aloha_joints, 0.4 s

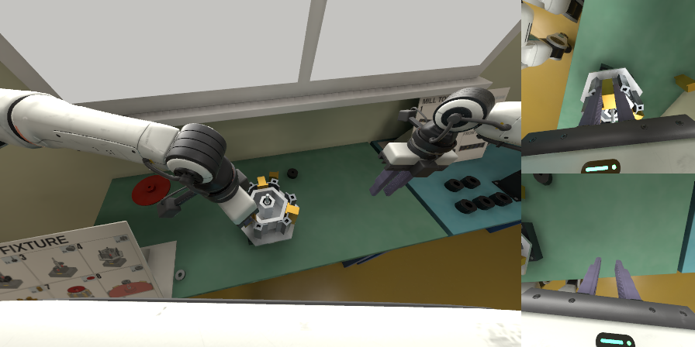R joints 97 68 -105 109 -90 82 -140, 423 -345 177, 0 0 -100, 0 -100 0, 31. L joints 94 30 -99 129 -100 76 53, 334 49 189, 12 -14 -98, 74 67 0, 24. Torso joints 404. Base. Head 1 52. Camera 145 1 605, 62 1 -79, 2 -100 0
[1.641, 0.532, -1.730, 2.254, -1.748, 1.321, 0.917, 0.18, 1.698, 1.186, -1.828, 1.895, -1.571, 1.427, -2.439, 0.24, 0.404, 0.000, 0.000, 0.000, 0.016, 0.907]

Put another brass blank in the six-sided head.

[1.554, 0.523, -1.801, 2.236, -1.882, 1.277, 0.932, 0.00, 1.698, 1.187, -1.828, 1.897, -1.571, 1.426, -2.439, 0.24, 0.404, 0.000, 0.000, 0.000, 0.016, 0.906]
